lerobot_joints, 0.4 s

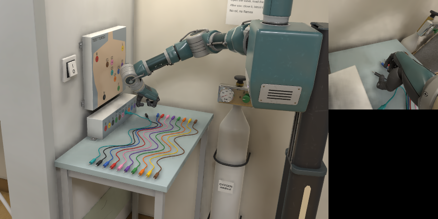R joints 70 55 -98 66 -116 98 -4, 488 -513 53, 15 -30 -94, -89 -46 1, 15, tips 17 26 106, 18 67 108, 6 44 74, -10 40 66, -22 39 59. Torso joints 750. Base. Camera 222 1074 656, 11 -93 -36, -99 -13 4
{"j1.pos": 70.2, "j2.pos": 54.7, "j3.pos": -97.8, "j4.pos": 66.0, "j5.pos": -116.0, "j6.pos": 97.5, "j7.pos": -4.0, "grip.pos": 15, "thumb_x.pos": 17.3, "thumb_y.pos": 26.0, "thumb_z.pos": 106.3, "index_x.pos": 17.5, "index_y.pos": 67.5, "index_z.pos": 107.9, "middle_x.pos": 6.1, "middle_y.pos": 43.9, "middle_z.pos": 74.4, "ring_x.pos": -9.9, "ring_y.pos": 39.9, "ring_z.pos": 66.0, "little_x.pos": -21.7, "little_y.pos": 39.1, "little_z.pos": 59.4, "t1.pos": 750.3, "forward.pos": 0.0, "left.pos": 0.0, "turn_left.pos": 0.0}

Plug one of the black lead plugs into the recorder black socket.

{"j1.pos": 66.1, "j2.pos": 49.8, "j3.pos": -97.2, "j4.pos": 56.2, "j5.pos": -114.1, "j6.pos": 94.4, "j7.pos": -2.7, "grip.pos": 8, "thumb_x.pos": 17.3, "thumb_y.pos": 31.8, "thumb_z.pos": 104.3, "index_x.pos": 18.4, "index_y.pos": 59.7, "index_z.pos": 104.9, "middle_x.pos": 6.1, "middle_y.pos": 43.9, "middle_z.pos": 71.4, "ring_x.pos": -9.9, "ring_y.pos": 39.9, "ring_z.pos": 64.0, "little_x.pos": -20.7, "little_y.pos": 39.1, "little_z.pos": 57.4, "t1.pos": 750.4, "forward.pos": 0.2, "left.pos": -0.1, "turn_left.pos": 0.0}
